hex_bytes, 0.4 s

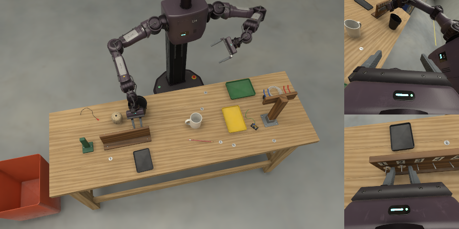R -224 1634 775, 14 73 -67, -98 0 -21, 36. L 291 1395 1197, -86 47 -22, -43 -42 80, 110. Base. Camera 1729, 0 88 47, 100 0 0

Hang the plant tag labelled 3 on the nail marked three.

7B48037147E383B812ABF8027FE804800800800000800800800
